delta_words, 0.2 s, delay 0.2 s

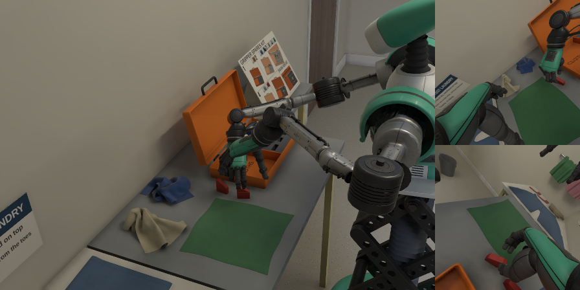R 20 969 1370, 0 100 -1, -7 0 -100, 29, tips 15 25 125, 24 69 125, 6 69 125, -10 40 66, -21 39 60. L 30 776 1147, 0 100 0, 90 0 -43, 96, tips 15 12 123, 21 -106 124, 4 -106 125, -13 -107 122, -28 -104 102. Base. Camera 1838, -3 51 86, 100 6 0

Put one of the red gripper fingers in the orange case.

R down 28 tipaway 0 open 1t500500500m500500500r500499499l500500500 L right 0 B500500500
